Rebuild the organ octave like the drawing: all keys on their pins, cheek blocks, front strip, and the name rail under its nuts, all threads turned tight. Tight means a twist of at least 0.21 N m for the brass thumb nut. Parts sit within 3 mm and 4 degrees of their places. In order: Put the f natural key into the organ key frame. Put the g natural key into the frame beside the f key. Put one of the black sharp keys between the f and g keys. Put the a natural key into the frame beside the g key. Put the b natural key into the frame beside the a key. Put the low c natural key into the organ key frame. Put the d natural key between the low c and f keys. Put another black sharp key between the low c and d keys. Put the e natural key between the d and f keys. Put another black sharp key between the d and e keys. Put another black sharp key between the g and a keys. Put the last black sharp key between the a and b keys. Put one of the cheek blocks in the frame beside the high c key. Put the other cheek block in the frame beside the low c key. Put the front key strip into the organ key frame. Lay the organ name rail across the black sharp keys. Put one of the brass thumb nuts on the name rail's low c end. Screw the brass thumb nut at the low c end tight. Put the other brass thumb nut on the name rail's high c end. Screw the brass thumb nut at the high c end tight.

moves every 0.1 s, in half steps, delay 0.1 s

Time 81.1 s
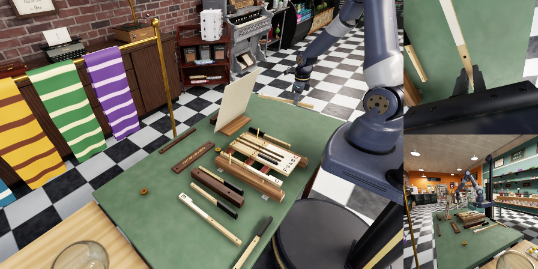C538 R611647487500600499542501591012e629516444

R403500415500402500500
R401502413500400502500
R401500413498400502500
R401500413498400502500
R401500415500402502500
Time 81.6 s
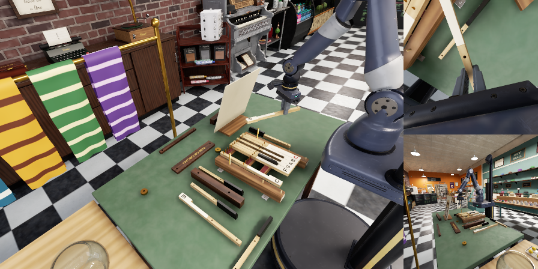C538 R585646464501600500452501588012e616515433

R401500413500402502500
R403500413498402500500
R401500413498400500500
R401500415498400502500
R403500415498402502500
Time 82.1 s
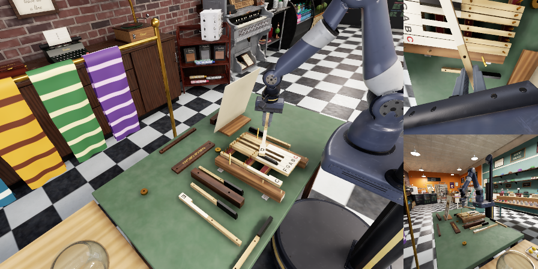C538 R558646440501600500401501512012e602519421

R407500418498406502500
R414502424500412502500
R427510436500426502500
R442522449498442500500
R465542469498462500500
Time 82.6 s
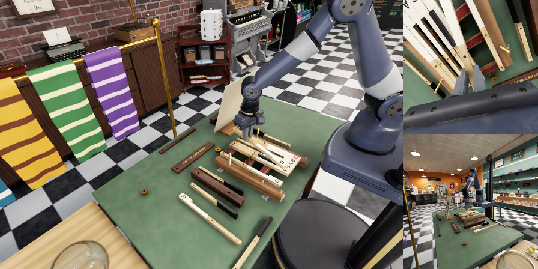C538 R536648420501600500423501437012e590526412

R481558484500480502500
R495550494500492502500
R500534498
R502516500
hold
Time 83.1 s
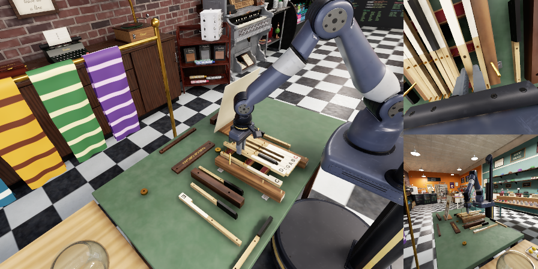C538 R532660417501600500433501426012e582533412

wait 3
R502498502
R504498502
R504498502
hold
hold
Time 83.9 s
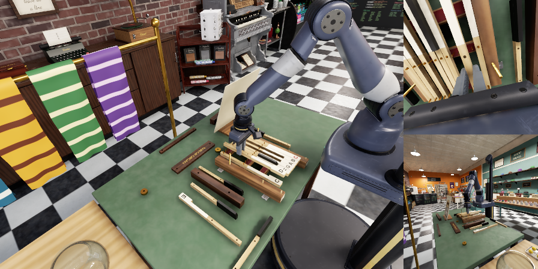C538 R532660417501600500433500426012e583533412

R504500500
R504502500
R504510500
R504516500
R504524500
R502528500
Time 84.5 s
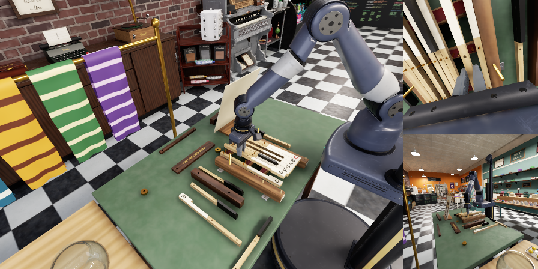C538 R532663417501600500433500426012e581535412

R502526500
R502522500
R502512500
hold
hold
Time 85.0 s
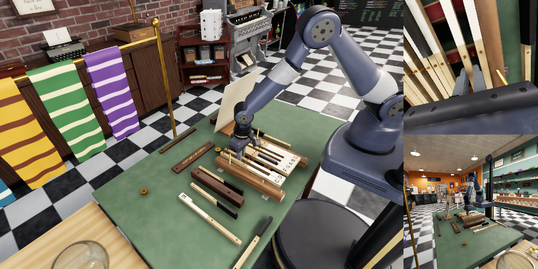C538 R532669417501600500433501426012e578539413

R502498500500500500510
R502498500500500500506
hold
hold
R502494502
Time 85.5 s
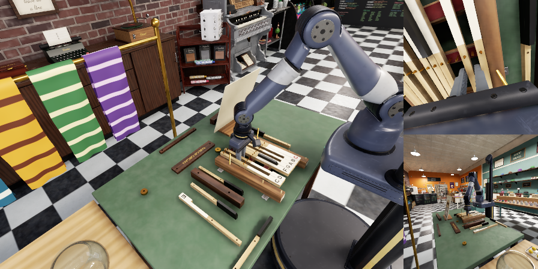C538 R532669417501600500433501426018e578539412

R502480502
R502462498500500500506
R495436484
R485420463
R468454431
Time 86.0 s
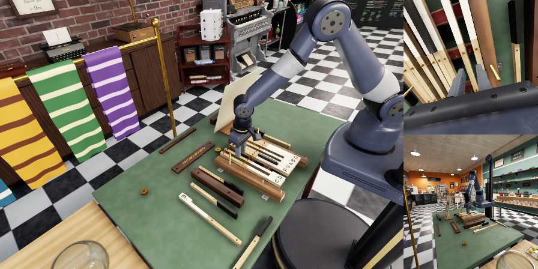C538 R530656413501600500433501426024e584532410

R454502404
R447528391
R447534391
R449534393
R449534395
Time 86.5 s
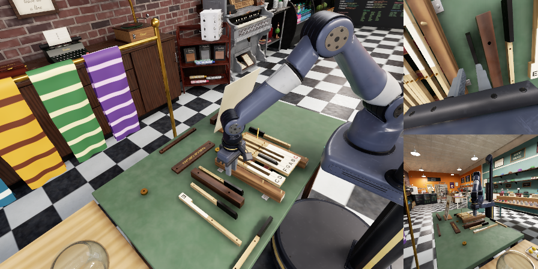C538 R516662385501600501433501426024e575543394

R456530406
R464524423
R476516450498502502500
R487510469
R495502488
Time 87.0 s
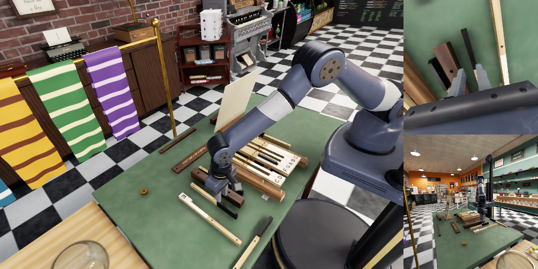C538 R507668366501600500432501427024e570554384

hold
hold
R502516500
R502530500
R502534500
R502528502500500500476
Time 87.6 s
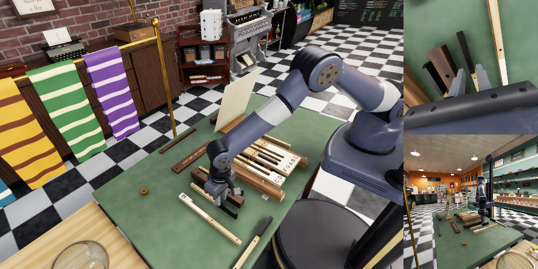C538 R507672366501600500432501427024e568558383

R502516502
hold
hold
R502496500
R502484500
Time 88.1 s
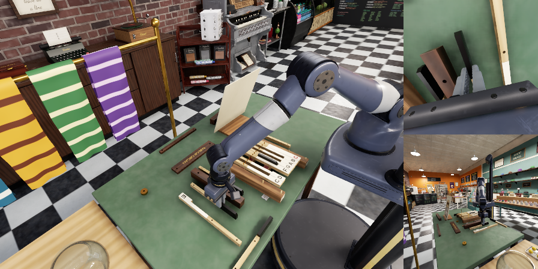C538 R507676366501600500432501427010e567560383

R504464502
R511434509
R522416522
R544422546
R564438568
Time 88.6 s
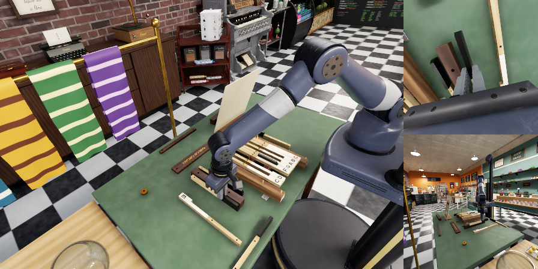C538 R510661369501600500432500427010e575545387

R576450579
R579458581
R579464581
R578466579500498498500
R574478575
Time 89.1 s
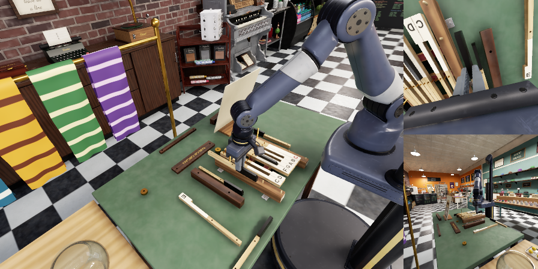C538 R531649391501600499432500426010e590526399

R563498564
R541526542502500500500
R522546522
R509544511
R504530504
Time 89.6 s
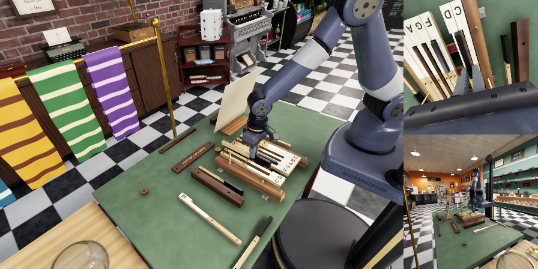C538 R542653403501600500433501426010e590526404

R502514500
hold
hold
hold
R502508500
R502520500
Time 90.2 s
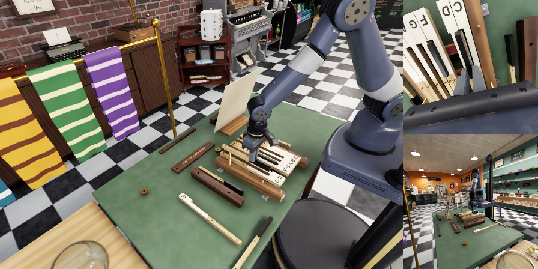C538 R542657403501600500433501426010e588527404

R502528500
R502528500
R502526500
R502520500
R502510500
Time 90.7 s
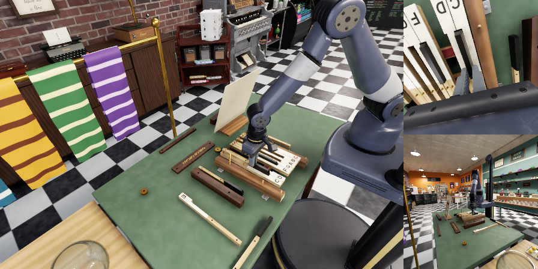C538 R543664403501600500433501426010e584532404

hold
hold
R502500500500500500510
R502500500500500500508
hold
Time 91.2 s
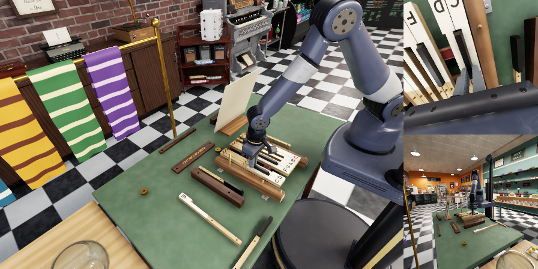C538 R543665403501600500433501426015e583532404

hold
R502494502
R502480502
R500464498500500500507
R491440483
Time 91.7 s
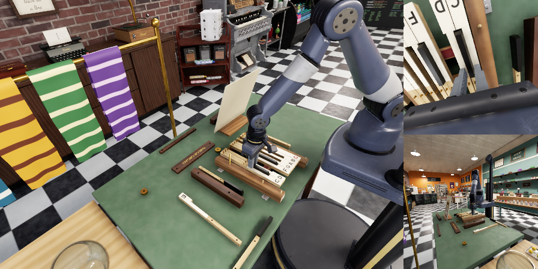C538 R542662403501600500433501426018e586530404

R477428462
R459460434
R443504411
R434530400
R434534402
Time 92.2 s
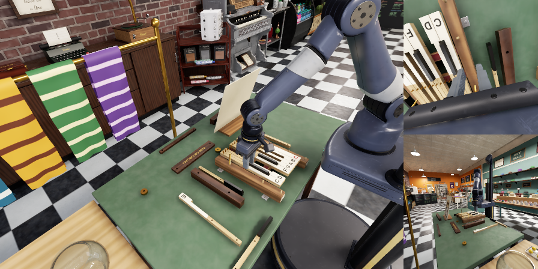C538 R532654387502600501433501426025e584532394

R436536402
R436536402
R436534402
R438534404
R447530417498498502500
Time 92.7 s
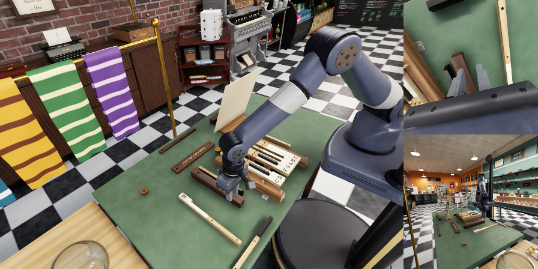C538 R513664359502600501433502426025e573552378

R457524434
R470516453
R482508472
R493502489
hold
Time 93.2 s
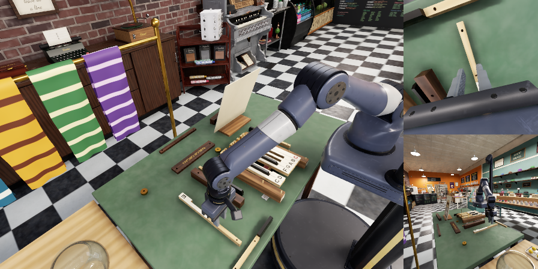C538 R504670345501600500433501425025e569564373

hold
hold
R500514502
R500530502
R500534502
R502528500500502500475
